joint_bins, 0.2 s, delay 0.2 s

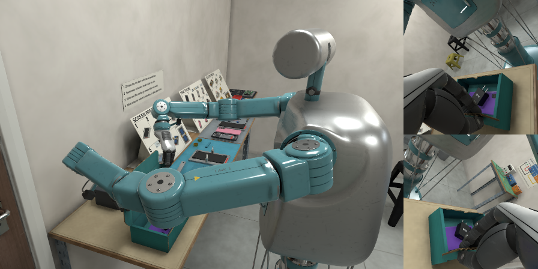R joints 80 11 -67 51 103 -92 -97, 529 -48 169, 10 9 -99, -68 74 0, 4, tips 16 35 123, 21 48 123, 4 60 125. L joints 82 32 -74 55 113 -98 -111, 529 221 169, 10 -9 -99, 67 74 0, 4, tips 15 -35 123, 20 -48 123, 4 -60 125. Torso joints 343. Base. Camera 109 790 702, 29 -87 -39, -95 -33 3

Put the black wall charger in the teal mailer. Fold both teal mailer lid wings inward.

124 134 129 146 125 140 162 0 129 132 126 128 126 127 128 127 127 125 137 130 148 128 142 161 0 129 126 127 127 129 127 129 129 127 128 128 128 128
